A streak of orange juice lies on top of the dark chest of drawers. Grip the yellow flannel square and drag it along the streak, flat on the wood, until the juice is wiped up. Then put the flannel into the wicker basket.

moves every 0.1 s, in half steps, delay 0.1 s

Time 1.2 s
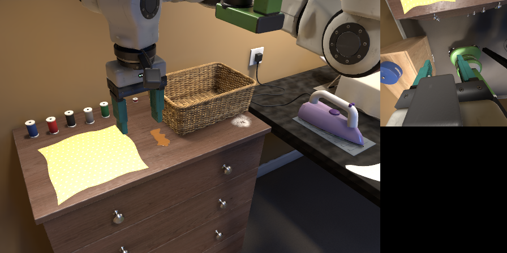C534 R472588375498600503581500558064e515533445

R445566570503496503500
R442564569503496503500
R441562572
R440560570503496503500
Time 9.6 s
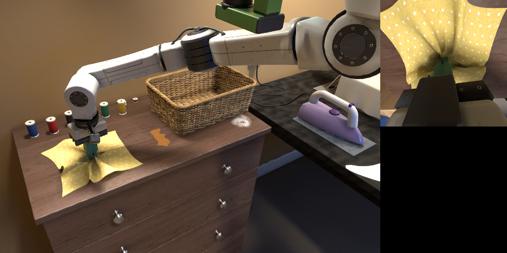C534 R425652427494599508576500564003e507567432

hold
hold
hold
hold
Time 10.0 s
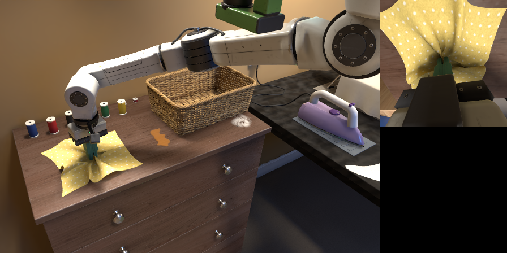C534 R425652427494599508576500564003e507567432

R526504523506506494500
R553502548510510486500
R572502567513514481500
R577500570514516479500
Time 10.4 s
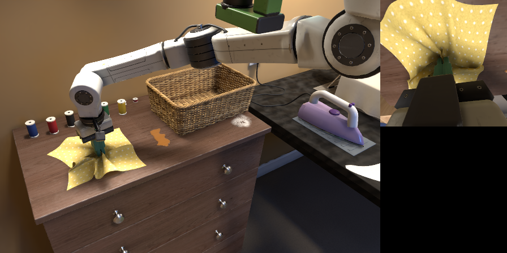C534 R432652433500599512579493561003e509566434

R580500571516516478500
R580500571516516478500
R576500568516514478500
R571500565513512481500
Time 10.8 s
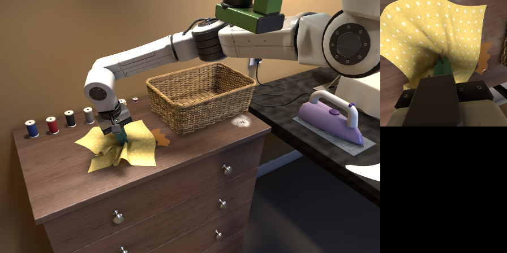C534 R448651448516596522583475550003e514563440

R566502563508508487500e536502526
R565502559
R565504546
R565504534
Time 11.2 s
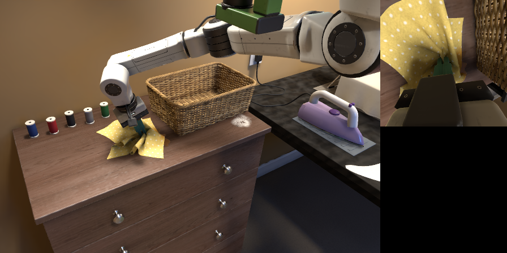C534 R462651460524594525583467544003e521562446

R558504502
R546504473
R538504454
R537504450
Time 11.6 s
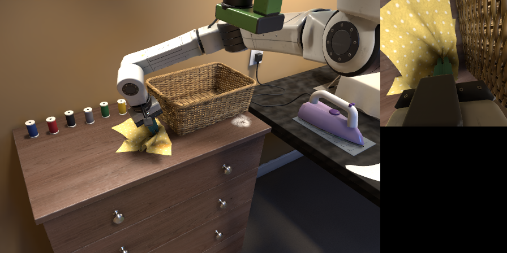C534 R472651459524594526583466544003e531561453

R534504449
R534504449
R534504449
R536504448
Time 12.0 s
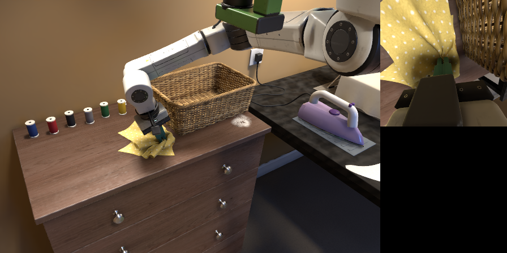C534 R479651447524594526583466544003e536560455

R534504449e516510503
R530504455
R511504488
R493504523
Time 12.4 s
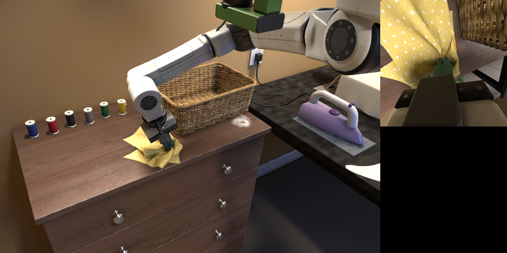C534 R484651439524594526583466544003e538561456

R483504545
R481504550
R479504551
R476504550
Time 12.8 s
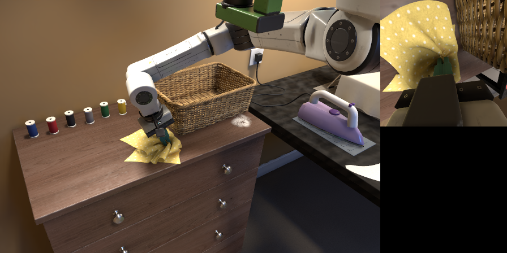C534 R480651449525594525583466545003e537560455

R474502550
R474502548
R472504549
R471504547
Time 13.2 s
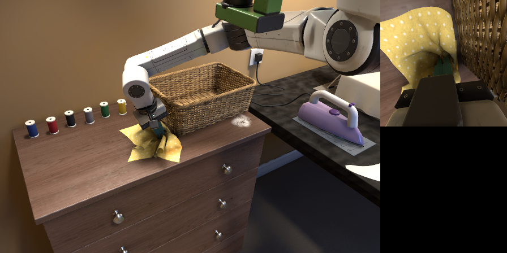C534 R475651457525594525583466544003e534560454

R472502545
R477502539
R492504509
R511504475
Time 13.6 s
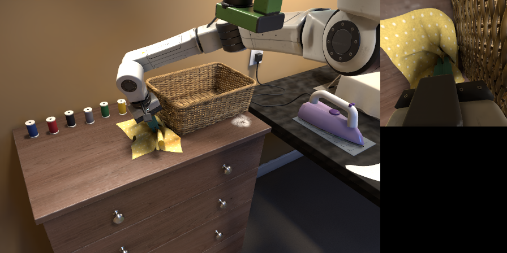C534 R470651465525594525583466544003e530560452

R522504457e522504510
R526504452
R526504450
R526504452
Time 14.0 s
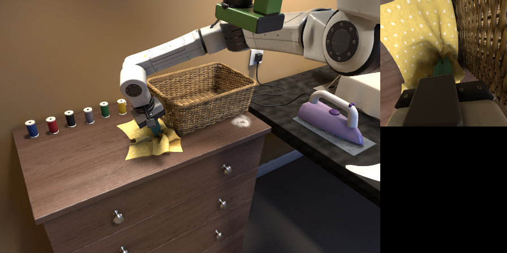C534 R474651457524593526583466544003e533561454

R529504453
R529504453
R528504451
R528504451
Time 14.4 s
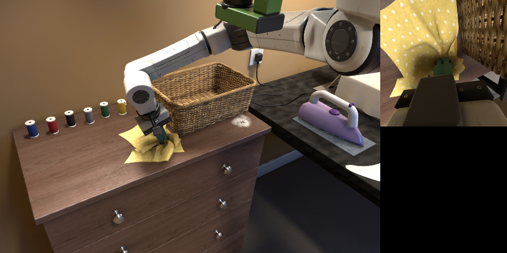C534 R479651447524593526583466544003e536560455

R529504453
R526504458
R518504471
hold
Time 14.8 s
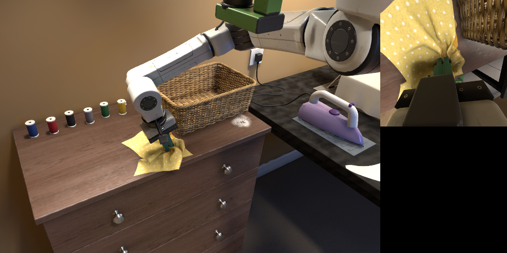C534 R484651438524593526583466544003e537560455

hold
hold
R503478497498500501500e513494506
R503450497497500503500
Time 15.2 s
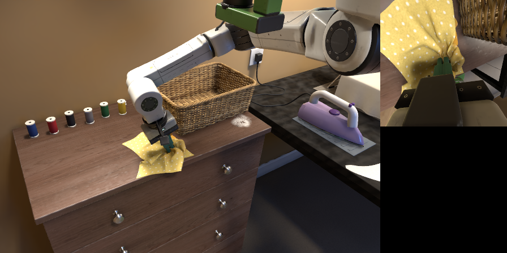C534 R485650438524594525583466545003e538560456

R501420502496500508500
R500404500496500508500
R501394502496500508500
R500394500494500508500e530446515
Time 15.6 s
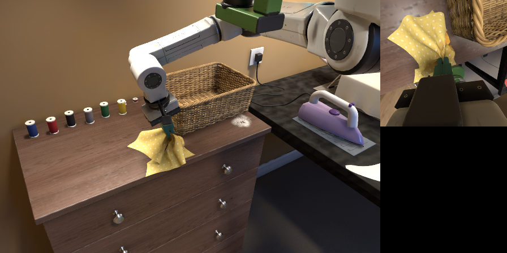C534 R485631438519596523585473546003e544548460

R500396500494500508500e534450514
R502396499494500508500
R504396505494500508500
R507398515494500508500
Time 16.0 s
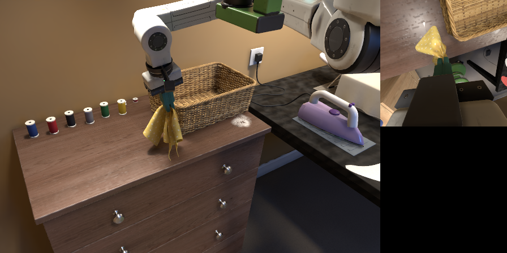C534 R485611438513597519586479547003e549540462

R512404532495500510500
R520414548495498510500
R528432569496500508500
R533448582496500506500
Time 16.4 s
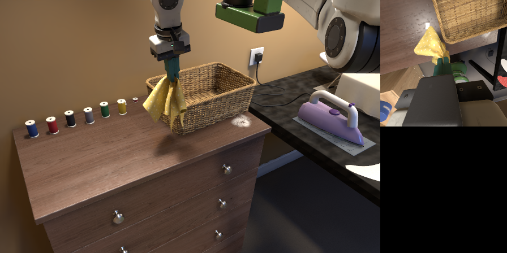C534 R489590448505599515587488548003e565528464

R538466591496500506500
R541478594497500505500e570508501
R541486596497500505500e563512499
R540488597497500505500
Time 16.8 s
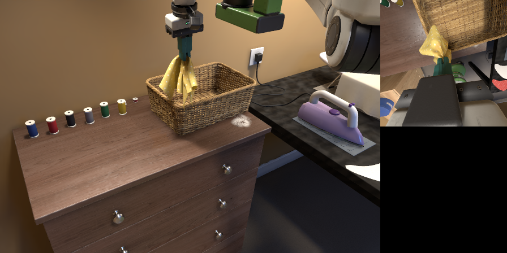C534 R498585468501599512587493548003e579528464

R540486597497500505500
R541486596497500505500
R541486596498500507500
R538488591
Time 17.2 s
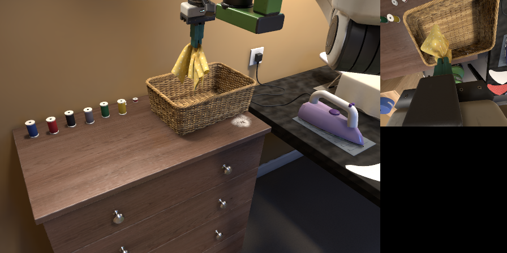C534 R505582486498599510587497548003e586528463

R530490572499500504500
R520492550
R512496525
hold
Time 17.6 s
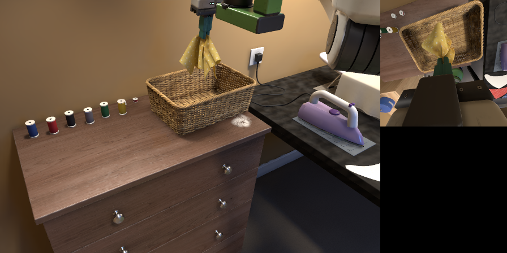C534 R511580500495599509587500549003e590529463

R501498502
R500498500
hold
hold
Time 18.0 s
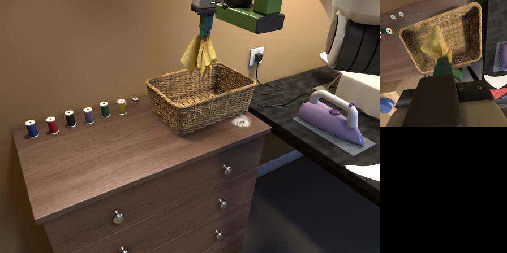C534 R511580500495599509587500549003e590529463

hold
hold
hold
hold
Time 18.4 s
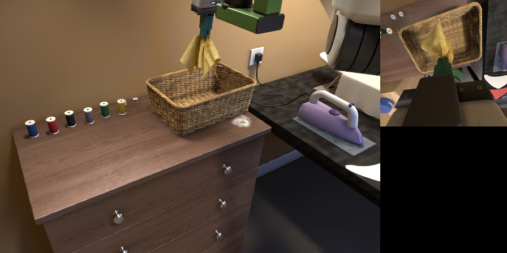C534 R511580500495599509587500549003e590529463

hold
hold
hold
hold
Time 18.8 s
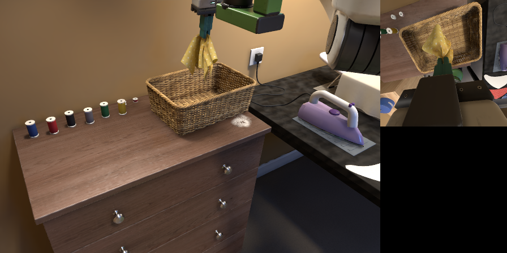C534 R511580500495599509587500549003e590529463

hold
hold
hold
hold
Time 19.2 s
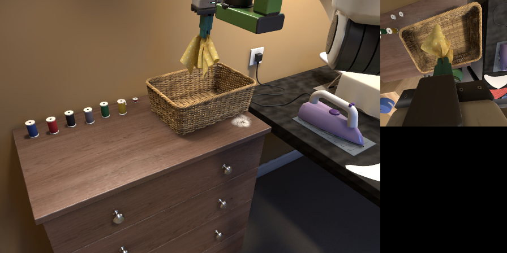C534 R511580500495599509587500549003e590529463

hold
hold
hold
hold
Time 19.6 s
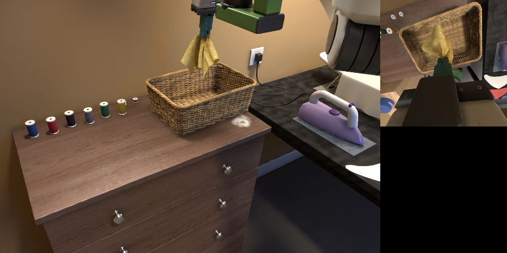C534 R511580500495599509587500549003e590529463

hold
hold
hold
hold
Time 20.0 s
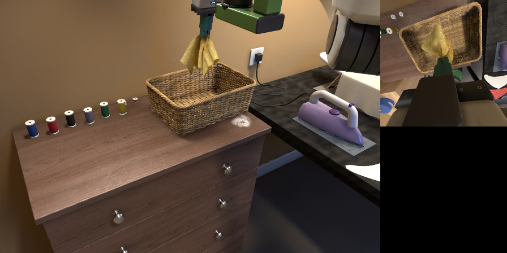C534 R511580500495599509587500549003e590529463

hold
hold
hold
hold
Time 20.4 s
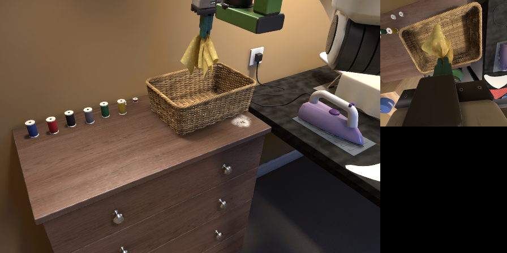C534 R511580500495599509587500549003e590529463

hold
hold
hold
hold
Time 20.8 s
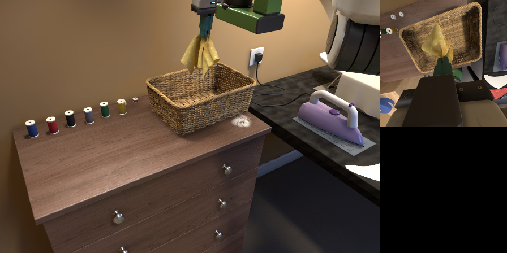C534 R511580500495599509587500549003e590529463

R500528500
R500560500
R500584500
R500594500
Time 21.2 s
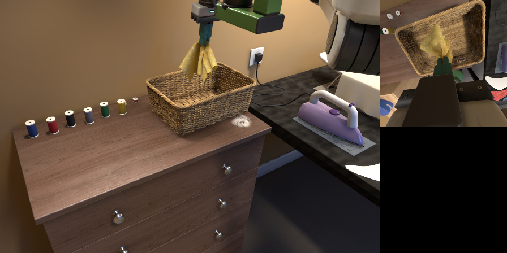C534 R511591500495599509587500548003e590535463

R500600500
R499602498
R499602498
R502602499
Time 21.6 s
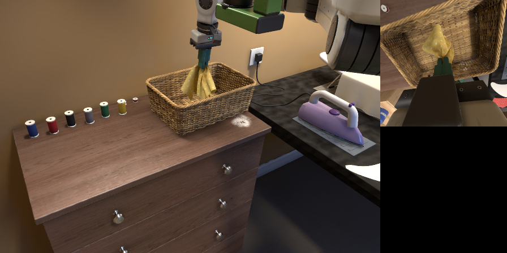C534 R511613500495599509587500549003e590546463

R502600499e496562493
R499596498
R499582498
R500560500500500500540
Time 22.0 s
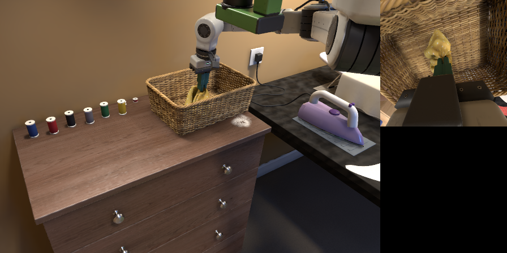C534 R511633500495599509587500549003e588558462

R502534499500500500540
R500510500501500502540
R500500500501500502540
R500498500500500500536
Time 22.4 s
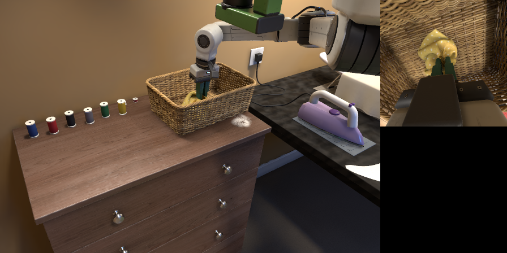C534 R511638500495599509587500549020e587560461

hold
hold
hold
hold
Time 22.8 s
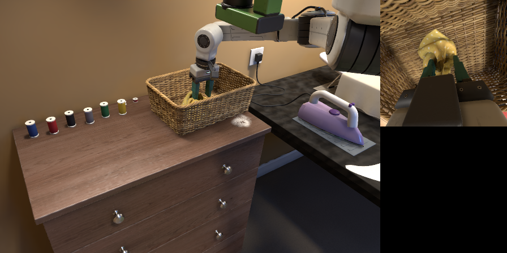C534 R511637500495599509587500549047e587560461

hold
hold
hold
R501474497
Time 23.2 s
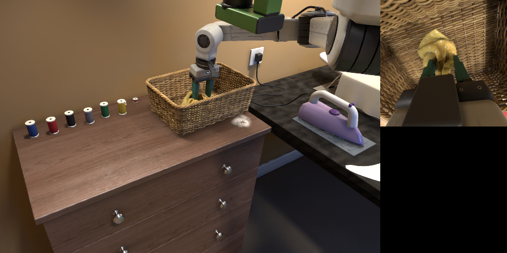C534 R511637500495599509587500549047e587560461

R503444495
R504416492
R507402489
R509394482
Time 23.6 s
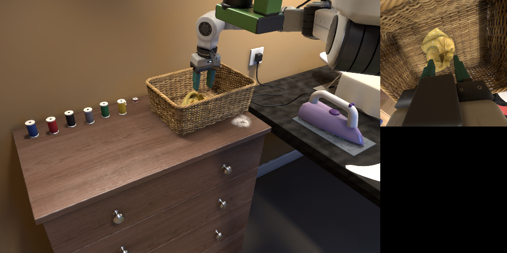C534 R512622499495599509587500549047e591551462

R513396475e529446499
R517404463e534452495
R521414453e535454493
R519432456e529466493
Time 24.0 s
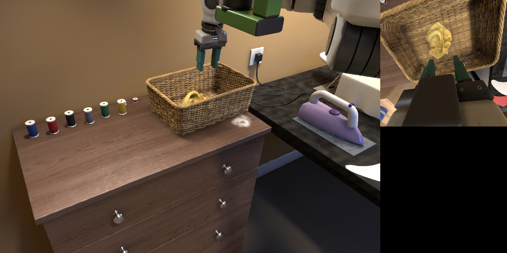C534 R515603493495599510587500549047e596543462

R516454465
R508480480
R504492494
hold
